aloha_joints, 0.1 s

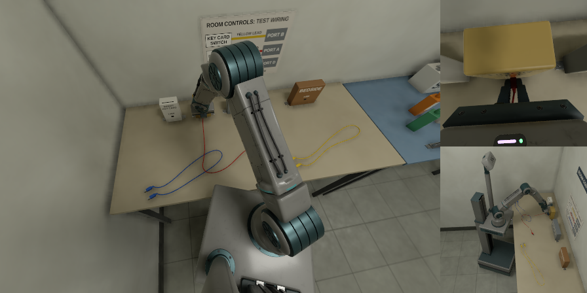R joints -38 49 2 98 -51 12 66, 568 370 874, 43 15 -89, 35 -94 1, 13. Torso joints 571. Base. Head 11 60. Camera -14 161 1565, 49 10 -87, 19 -98 0
[-0.662, 0.850, 0.027, 1.709, -0.895, 0.214, 1.158, 0.12, 0.571, 0.000, 0.000, 0.000, 0.192, 1.047]

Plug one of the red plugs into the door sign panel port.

[-0.657, 0.868, 0.026, 1.677, -0.894, 0.213, 1.161, 0.03, 0.570, 0.000, 0.000, 0.000, 0.192, 1.047]
